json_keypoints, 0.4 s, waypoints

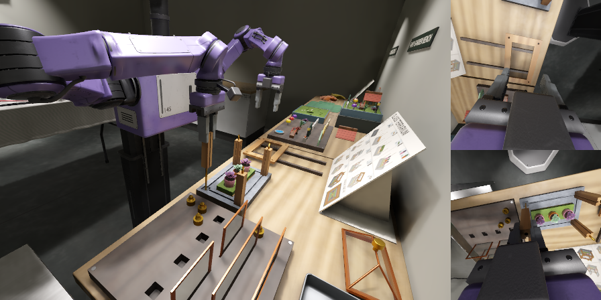R 370 -137 179, 0 0 -100, -2 100 0, 21. L 393 234 206, 0 0 -100, -100 -2 0, 67. Base. Camera 689 -560 392, -47 77 -43, 84 54 7
{"right": {"points": [370.3, -137.5, 298.6, 370.6, -157.9, 178.5, 369.9, -116.5, 178.6]}, "left": {"points": [392.8, 234.3, 326.0, 349.1, 233.5, 206.1, 436.2, 235.2, 206.0]}, "base": [0.0, 0.0, 0.000]}

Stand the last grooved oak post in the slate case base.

{"right": {"points": [369.6, -138.0, 222.5, 370.0, -147.5, 102.5, 369.6, -127.5, 102.5]}, "left": {"points": [393.1, 234.3, 326.0, 349.4, 233.5, 206.1, 436.5, 235.2, 206.0]}}
